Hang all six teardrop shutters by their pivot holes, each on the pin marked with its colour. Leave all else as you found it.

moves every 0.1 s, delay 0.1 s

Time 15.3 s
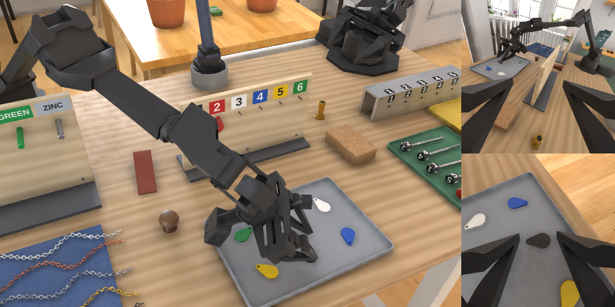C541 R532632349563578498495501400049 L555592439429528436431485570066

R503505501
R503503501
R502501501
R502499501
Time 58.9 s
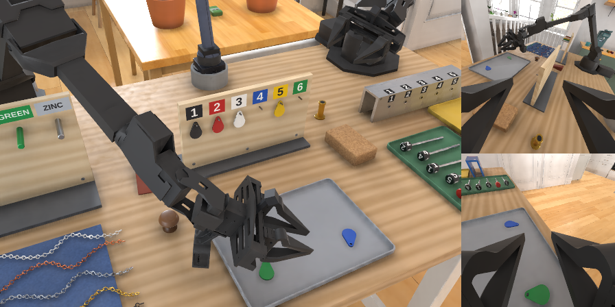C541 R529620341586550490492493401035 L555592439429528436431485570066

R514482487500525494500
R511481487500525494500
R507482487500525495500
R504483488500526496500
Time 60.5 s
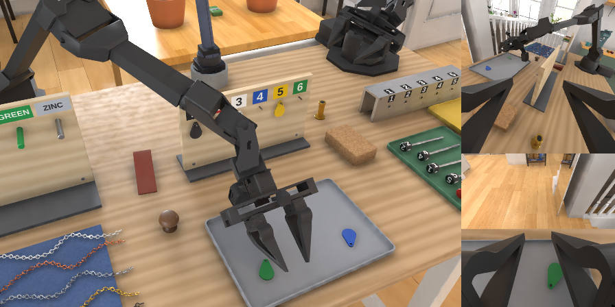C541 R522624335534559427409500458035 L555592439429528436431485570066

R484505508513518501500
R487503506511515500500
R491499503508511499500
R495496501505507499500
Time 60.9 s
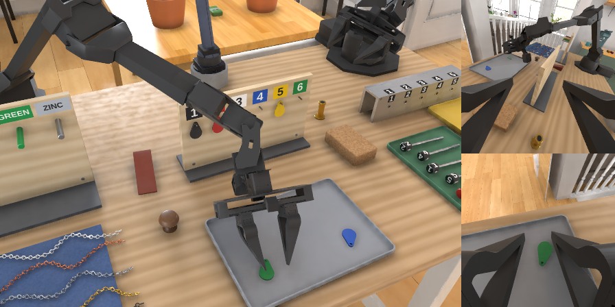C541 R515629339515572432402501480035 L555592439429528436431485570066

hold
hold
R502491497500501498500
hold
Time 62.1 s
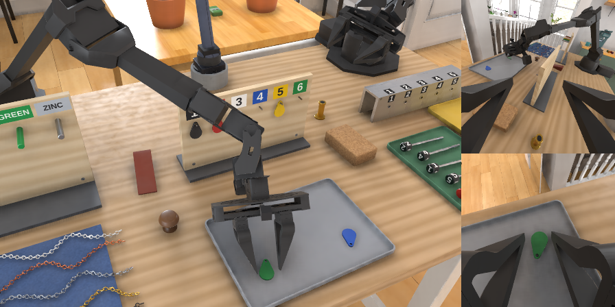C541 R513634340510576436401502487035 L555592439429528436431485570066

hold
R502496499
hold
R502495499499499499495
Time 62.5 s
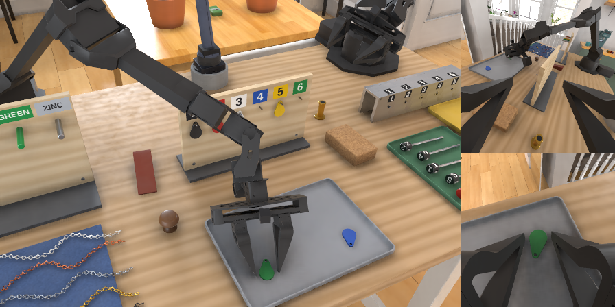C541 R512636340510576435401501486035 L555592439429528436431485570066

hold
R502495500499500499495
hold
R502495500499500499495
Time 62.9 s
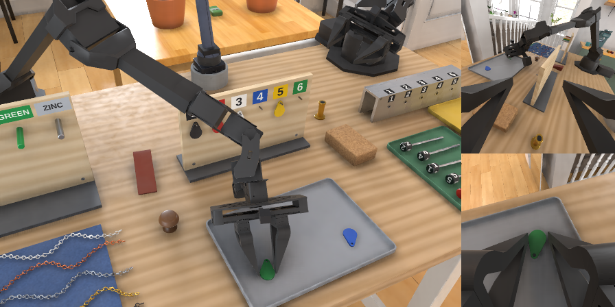C541 R512636340510575435401501486025 L555592439429528436431485570066

hold
hold
hold
R502495500499500499495
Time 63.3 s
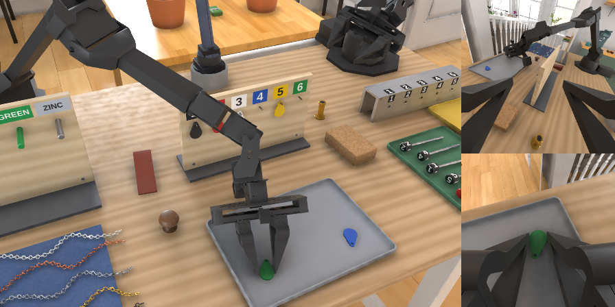C541 R512636340510575435401501486023 L555592439429528436431485570066

hold
hold
R505481503499498498500
R508466506498495496500
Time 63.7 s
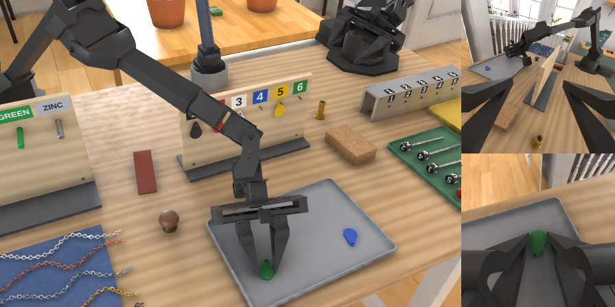C541 R512636340510575435401501486023 L555592439429528436431485570066

R511453512498491496500
R515442517498487495500
R519442522498483494500
R520452526498479494500
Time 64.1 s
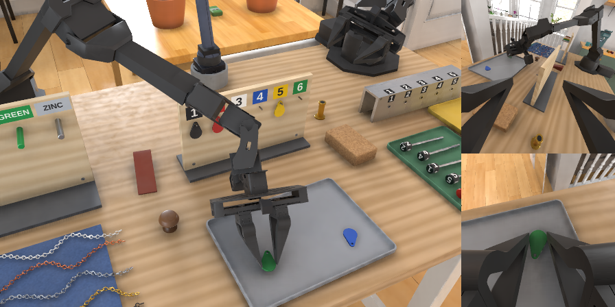C541 R513631343514576436402500479023 L555592439429528436431485570066

R521467531499477494500
R521479535500476495500
R521490538501476496500
R519498539501477497500
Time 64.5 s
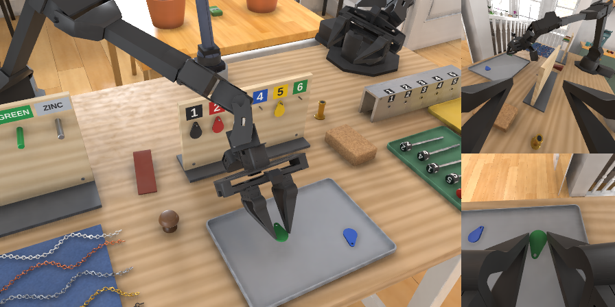C541 R518625350527575440408502460023 L555592439429528436431485570066

R516507535501479498500
R512513529501483499500
R508510519500487499500
R505508510500491499500
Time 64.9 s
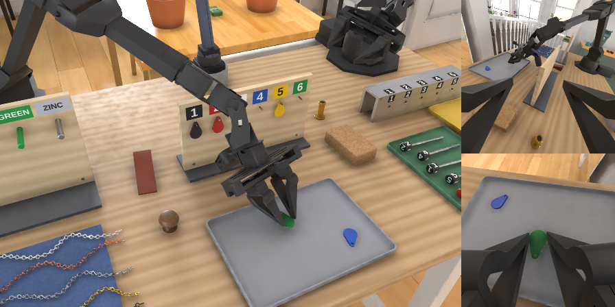C541 R522631362540578451421501438023 L555592439429528436431485570066

R503505505500493498500
R502503502500495498500
R502500500500497498500
hold
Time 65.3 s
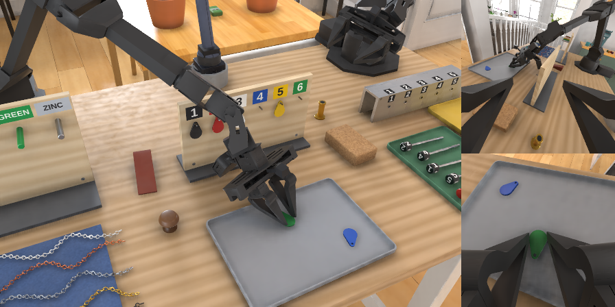C541 R524636366545578456429502430023 L555592439429528436431485570066

hold
R501496499499499499512
hold
hold
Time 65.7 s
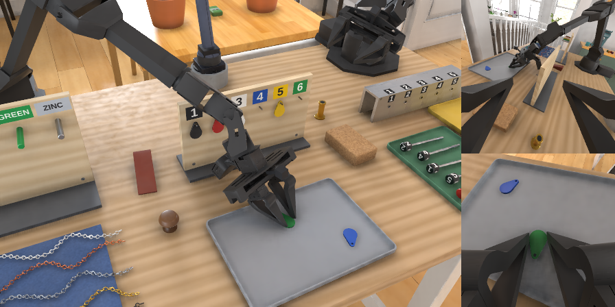C541 R524636366546578457429502429023 L555592439429528436431485570066

R501495498
hold
hold
R501483496499500497500 L498496488500500499500
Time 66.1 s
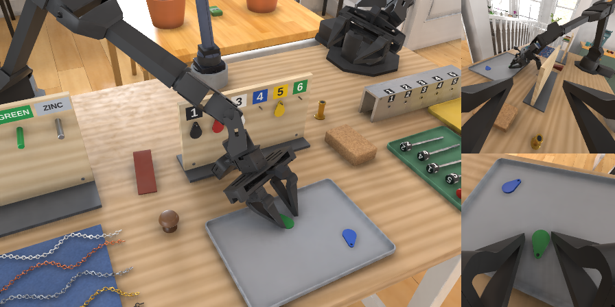C541 R524636366546577457430502428035 L555592439429528436431485570066

R500471495499501496500 L496499477501501497500
R496461492498501496500 L492501461503502494500
R490452489 L488503451504504492500
R479449485 L485505442504505491500
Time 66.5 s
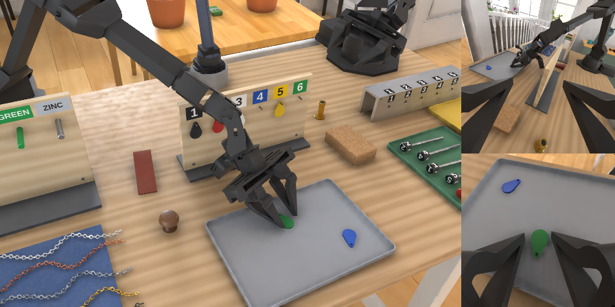C541 R523635366546578457430502429035 L554593434429531437431485570066

R467452481499500496500 L482507436504505490500
R457455478500500496500 L480510433504505489500
R453457476500500496500 L477512433504505488483
R456458478 L474514434503505488500
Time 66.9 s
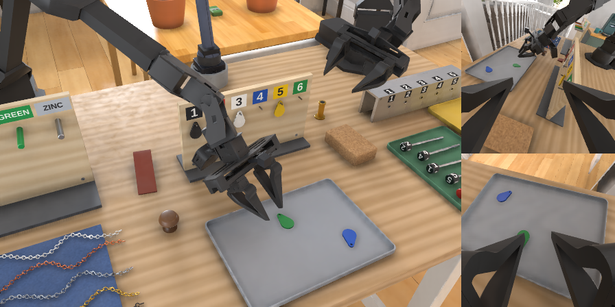C541 R514626362546578457431501428035 L550597415430543443432485572066

R464461482 L472515435502505488500
R473465487 L469517436501505489500
R481470490 L467519438501506489500
R488475493 L466521442501505489500
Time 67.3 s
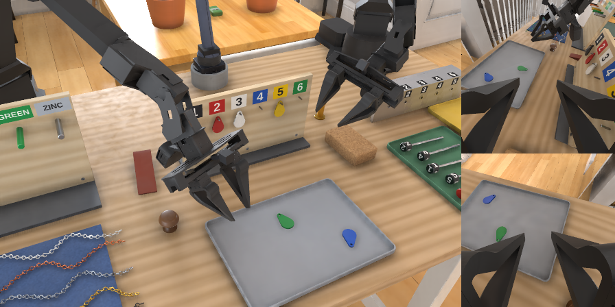C541 R500619355546578457431501428035 L541604395433555450434488574049

R492479496 L466523447501505488500
L466525451500504488500
L468526456499504488500
L472525463499503489500
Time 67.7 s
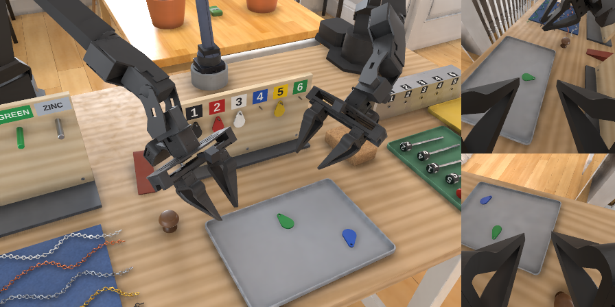C541 R496617354546578458430502428035 L531614378438565455436492577049

L478521471499503491500
L484515478499502493500
L489508484498502495500
L493502488498501497500
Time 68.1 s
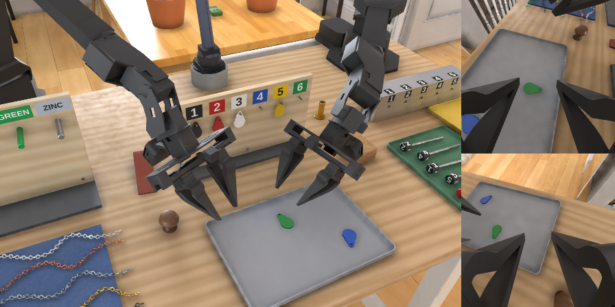C541 R496617354546578458430502428035 L524625368445572458438498578049

L495497492497501498500
hold
hold
hold
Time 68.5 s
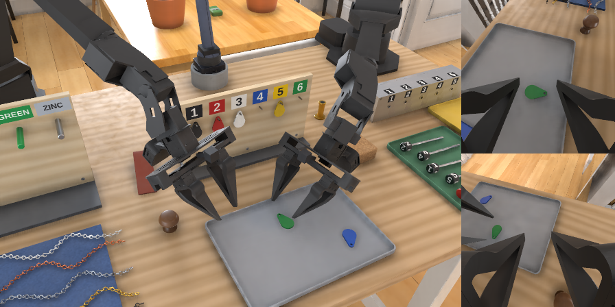C541 R496617354546578458430502428035 L523629366447574459438500579049

hold
L500497497499499501500
L503506498499499500500
L504512497
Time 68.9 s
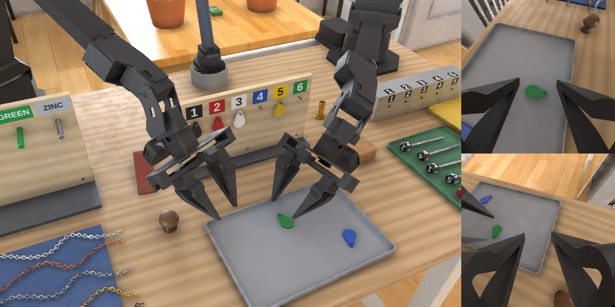C541 R496617354546578458430502428035 L523629366447574459439500579049

L505514497500499500500
L504510497
L504505497
L502499496
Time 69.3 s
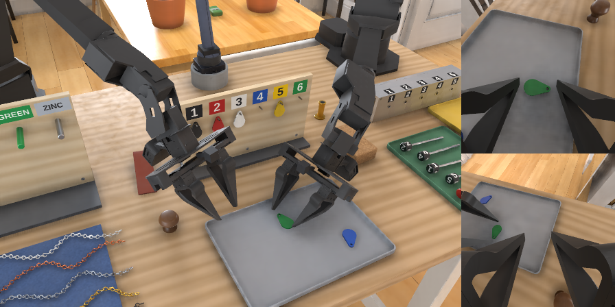C541 R496617354546578458430502428035 L524635366448575460438500579049

L501497497
hold
hold
hold
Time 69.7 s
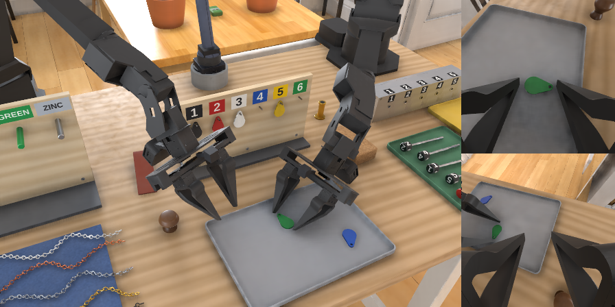C541 R496617354546578458430502428035 L524636366448575459438499578049

L501496498498500500497
hold
L501496498499500500497
hold
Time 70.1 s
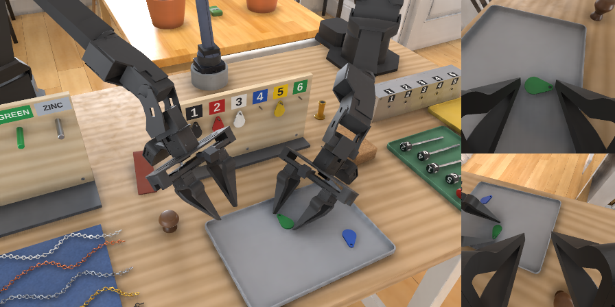C541 R496617354546578458430502428035 L524636365448575459437500578046

L502496499499500499497
hold
L502496499499500499497
hold
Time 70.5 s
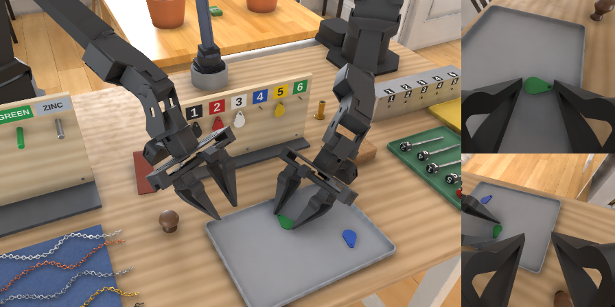C541 R496617354546578458430502428035 L524636365448575459437500578041

L502496499499500499497
hold
L502496498499500499497
hold
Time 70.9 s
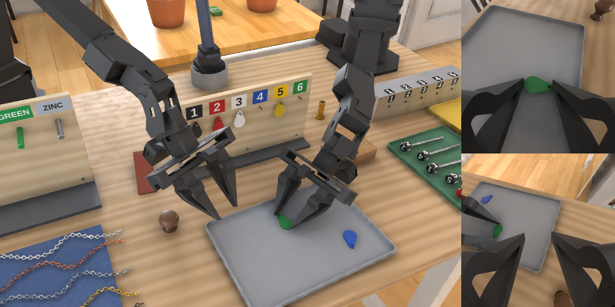C541 R496617354546578458430502428035 L524636365448575459437500578037

L502496498499500500497
hold
L502496499499500500497
hold
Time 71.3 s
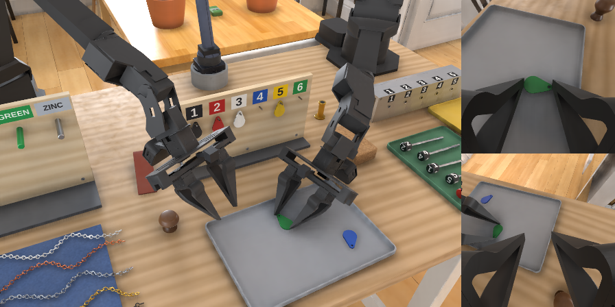C541 R496617354546578458430502428035 L524636365448575459437500578037

hold
L502481499500500502500
L501467501501499504500
L502459506505499506500
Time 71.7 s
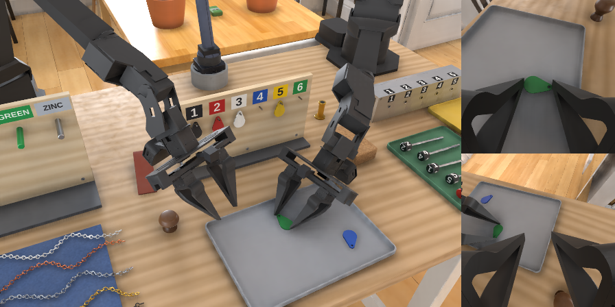C541 R496617354546578458430502428035 L524636365448575459437499578037

L503453510509498508500
L505448515512498510500
L507447520515498511500
L508449524516498512500
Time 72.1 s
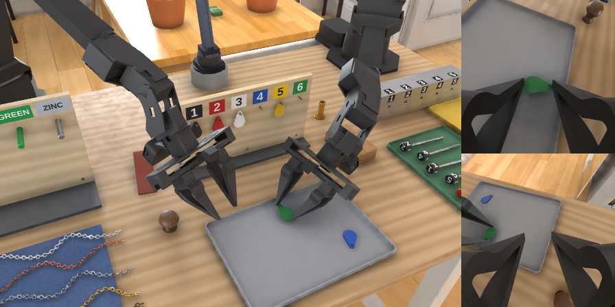C541 R496617354546578458430502428035 L524634370444577468437485576037

L508456528518499512500
L508461529519499512500
L507465530519499511500
L508466529519499511500
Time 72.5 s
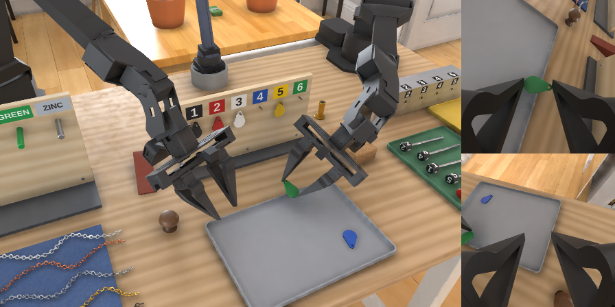C541 R496617354546578458430502428035 L527628378438576483438464570037

L508466528519499511500
L509464528519499512500
L510463528520499512500
L511463528519499512500
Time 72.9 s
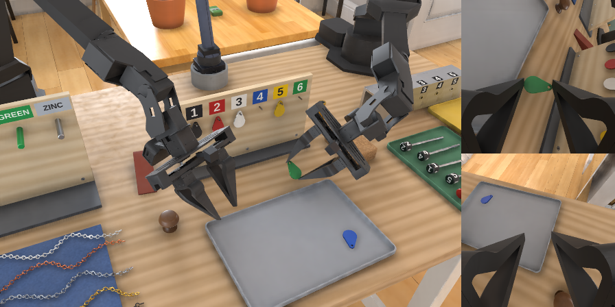C541 R496617354546578458430502428035 L530625389429571504442439554037

L511463528519499511500
L511462527519499511500
L510462528520499511500
L510462527520499511500
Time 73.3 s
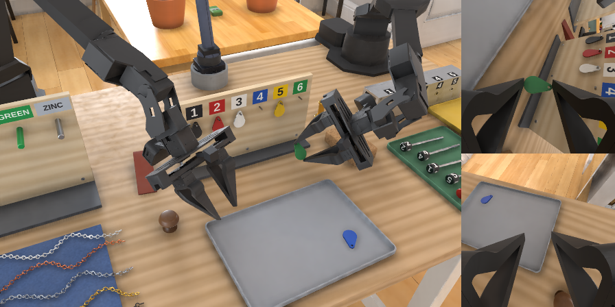C541 R496617354546578458430502428035 L533621399422560520449422535037

L509462527519499511500
L508463526519499511500
L506465525519499511500
L504469523517500510500
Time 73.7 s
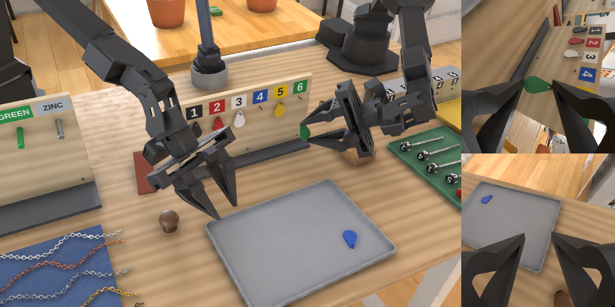C541 R496617354546578458430502428035 L536616408416544533457410513037

L503473520515500509500
L502481517513500508500
L501488513511499506500
L501491508507499504500
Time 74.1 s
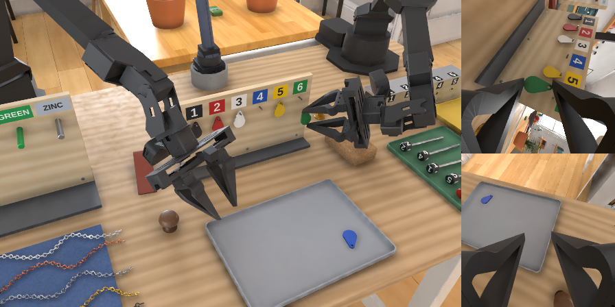C541 R496617354546578458430502428035 L537613415413529541465407492037

L501491504504499503500
hold
hold
hold
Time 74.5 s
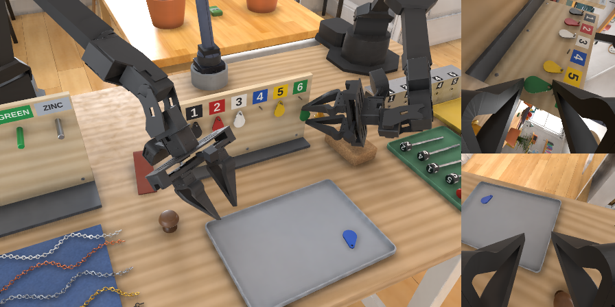C541 R496617354546578458430502428035 L537613418412523542468406485037

L501490500
L499484502498500502500
L497476506496500503500
L495470507494501504500
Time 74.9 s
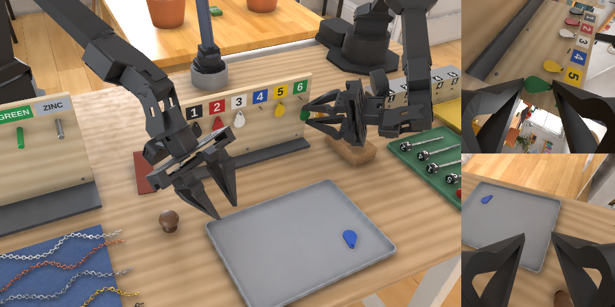C541 R496617354546578458430502428035 L537613418412523542468406484037

hold
L495474503
hold
hold
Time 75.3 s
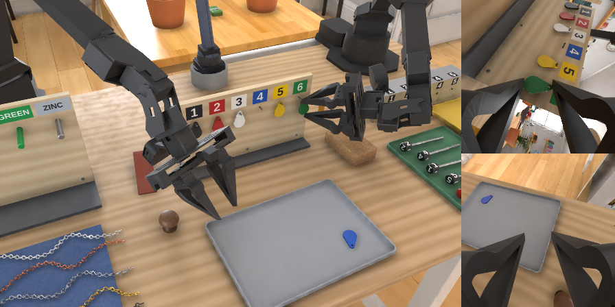C541 R496617354546578458430502428035 L537610420412522542470406486037

hold
hold
hold
L498482501
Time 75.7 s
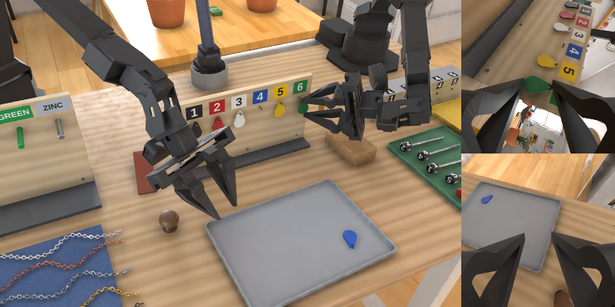C541 R496617354546578458430502428035 L536610420412522542470406486037

L497482504496500502500
L497483505
L496483504
hold
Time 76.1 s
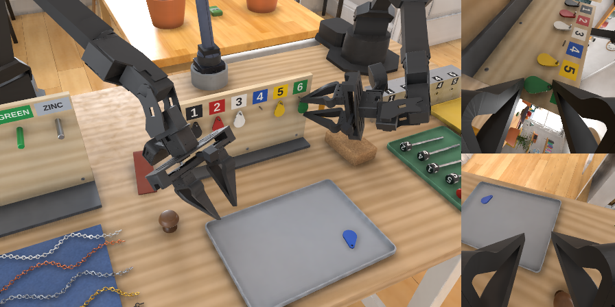C541 R496617354546578458430502428035 L536610421412521542471405486037

hold
L498482500
L498482500
L497482502496499502500
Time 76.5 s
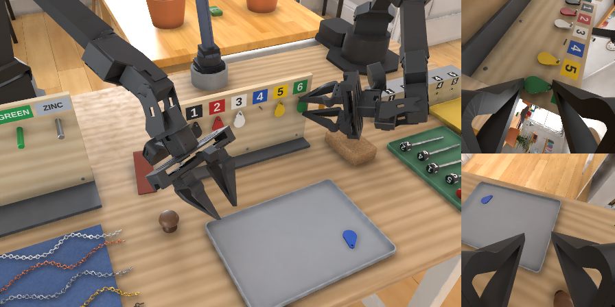C541 R496617354546578458430502428035 L536611421412521542471405486037

L495483505
L495483505
L495483504496500502497
L496485502497500501497
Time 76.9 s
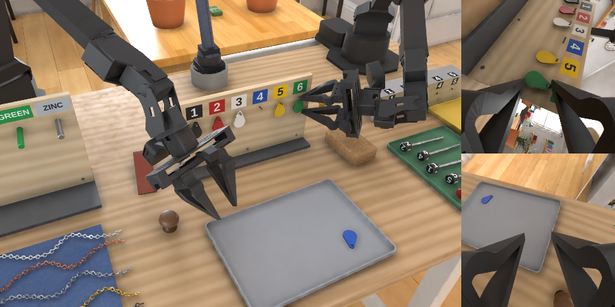C541 R496617354546578458430502428035 L536610422411520542472405486034

hold
L497486501497500501497
hold
R503490498499500498500 L499491499498500501497
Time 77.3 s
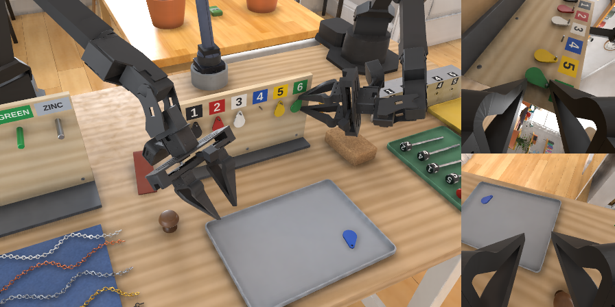C541 R496617354546578458430502428035 L535609423411520541472405486029

hold
L500492499498500500497
hold
R503489498 L500493499498500500497
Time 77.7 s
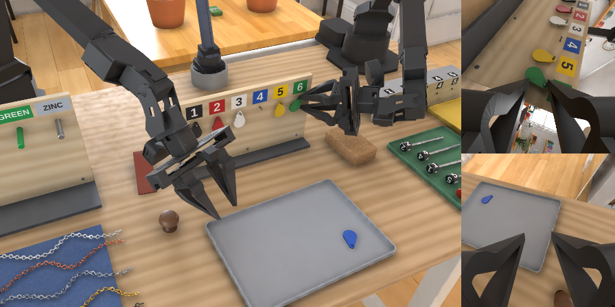C541 R496617354546578458430503428035 L535609423411519541473405486024

hold
L501494499498500499497
R503489498
L501495499498501499497
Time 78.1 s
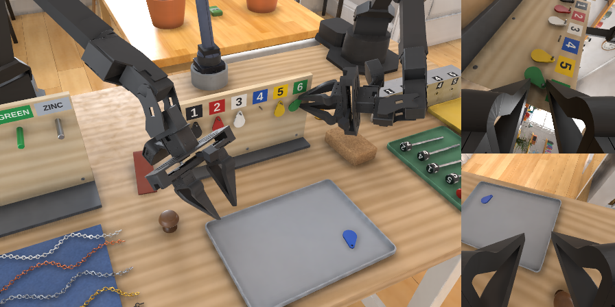C541 R496617354546578458430503428035 L535608423411518541474404486020

hold
L501496500498501499497
L501496499498500499500
L501497499498500499497
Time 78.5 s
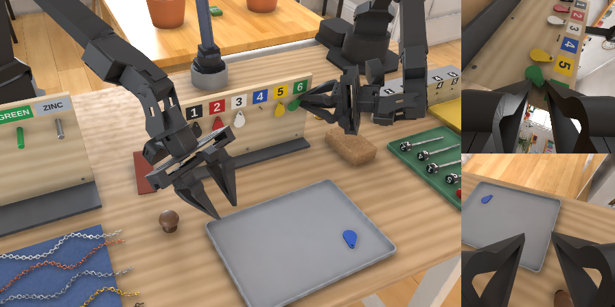C541 R496617354546578458430503428035 L535608423411519541474404487016

hold
L501497500498500499497
hold
L501498500498500498497
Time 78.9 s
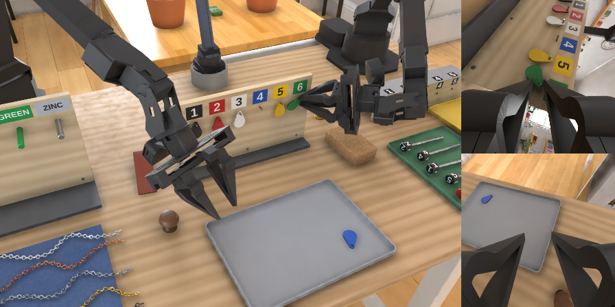C541 R496617354546578458430503428035 L535608422411518541474404487014

hold
L501498500499500498497
L500491499498500501497
L499491499498500501497
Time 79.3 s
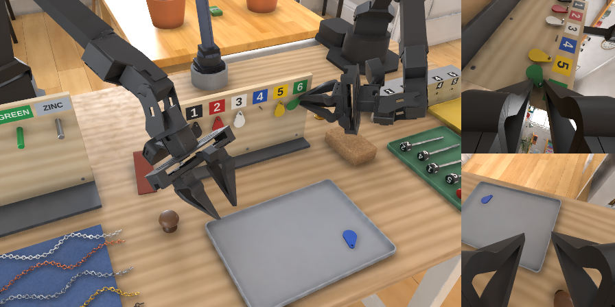C541 R496617354546578458430503428035 L535607422411518541475404487013

L499491499498500501497
hold
L499492499498500500497
L499493500
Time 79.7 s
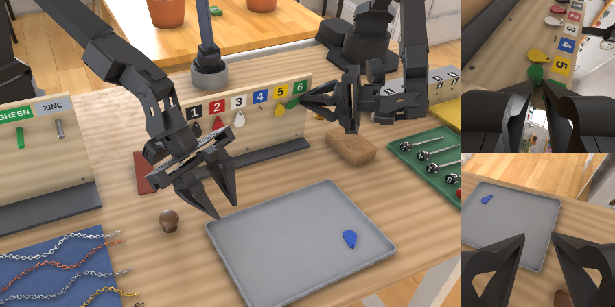C541 R496617354546578458430503428035 L535607422410517540475404487010

hold
L500491499498500501497
hold
hold
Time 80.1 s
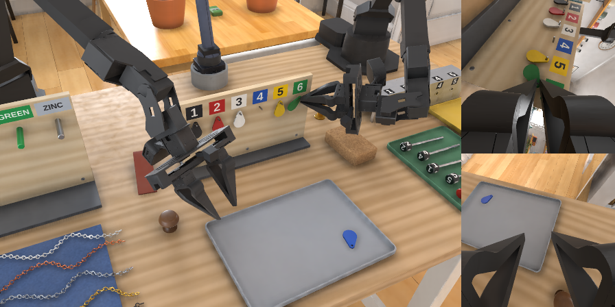C541 R496617354546578458430503428035 L535607422410517540476404487002

hold
hold
L499491499498500501540
L499491499498500501540
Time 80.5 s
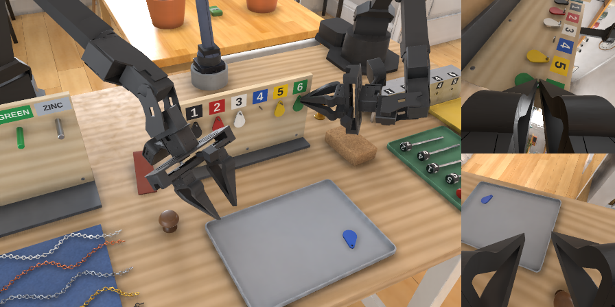C541 R496617354546578458430503428035 L535607422410517540476404487003

L499491499498500501540
L499491499498500501540
L499491499498500501535
hold
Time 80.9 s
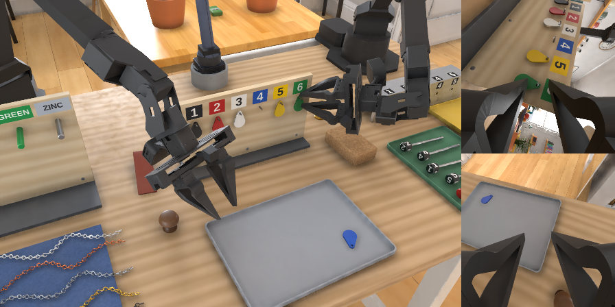C541 R496617354546578458430503428035 L535607422410517540476404487032

hold
hold
hold
hold
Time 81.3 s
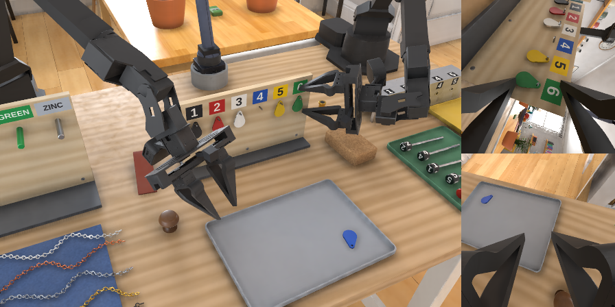C541 R496617354546578458430503429035 L535607422410517540476404487058

hold
hold
hold
L500494498497499499500
